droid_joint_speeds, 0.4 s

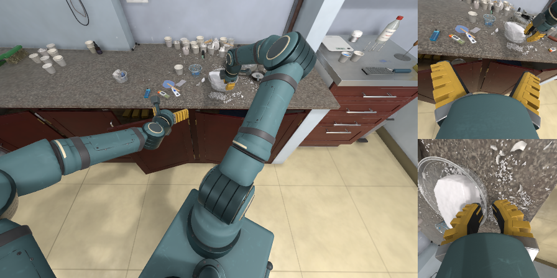R joints 98 37 49 82 -47 41 -80, 309 -766 67, 22 -24 -95, -62 71 -32, 19. L joints -24 68 38 102 12 -31 121, 405 -401 137, 32 -87 -36, -93 -36 4, 87. Torso joints 26. Camera 45 -63 611, 27 -50 -82, -88 -48 0

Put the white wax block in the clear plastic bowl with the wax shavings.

[0.28, -0.46, 0.23, 0.35, 0.32, 0.05, -0.06, 0.24, 0.00, 0.00, 0.00, 0.00, 0.00, 0.00, 0.00, 0.01, 0.000]
